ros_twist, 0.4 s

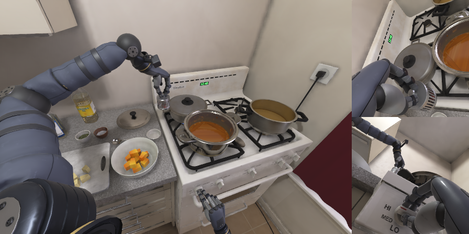R 408 92 823, 50 86 1, 0 -2 100, 7, tips 15 35 124, 24 57 126, 6 57 125, -10 43 56, -22 42 51. L 533 372 1194, 0 -1 -100, -98 20 0, 7, tips 14 -40 124, 23 -59 125, 6 -63 125, -10 -43 56, -22 -42 51. Base. Head 32 38. Camera 123 47 1474, 67 42 -61, 53 -85 0

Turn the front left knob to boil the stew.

right_twist: {linear: {x: 0.000, y: 0.000, z: 0.000}, angular: {x: 0.00, y: 0.01, z: 0.01}}
right_gripper: {position: 0.005}
right_thumb: {thumb_x: -0.003, thumb_y: -0.020, thumb_z: 0.007}
right_index: {index_x: 0.003, index_y: 0.015, index_z: 0.005}
right_middle: {middle_x: 0.000, middle_y: 0.013, middle_z: 0.006}
right_ring: {ring_x: 0.000, ring_y: 0.000, ring_z: 0.000}
right_little: {little_x: 0.000, little_y: 0.000, little_z: 0.000}
left_twist: {linear: {x: 0.000, y: 0.000, z: 0.000}, angular: {x: 0.00, y: 0.00, z: 0.00}}
left_gripper: {position: 0.000}
left_thumb: {thumb_x: 0.000, thumb_y: 0.000, thumb_z: 0.000}
left_index: {index_x: 0.000, index_y: 0.000, index_z: 0.000}
left_middle: {middle_x: 0.000, middle_y: 0.000, middle_z: 0.000}
left_ring: {ring_x: 0.000, ring_y: 0.000, ring_z: 0.000}
left_little: {little_x: 0.000, little_y: 0.000, little_z: 0.000}
cmd_vel: {linear: {x: 0.000, y: 0.000}, angular: {z: 0.000}}
head: {pan: 0.00, tilt: 0.00}
